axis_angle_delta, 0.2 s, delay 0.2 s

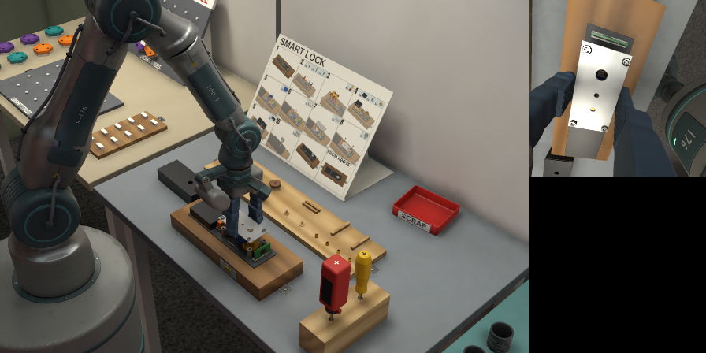R 378 -172 102, -8 2 -100, -98 20 8, 53. Camera -527 -959 1158, 63 49 -61, 61 -79 -1

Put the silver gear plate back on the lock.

position: 0.0 0.1 -1.6; rotation: -0.97 0.23 0.00 0.7; gripper: 4.3
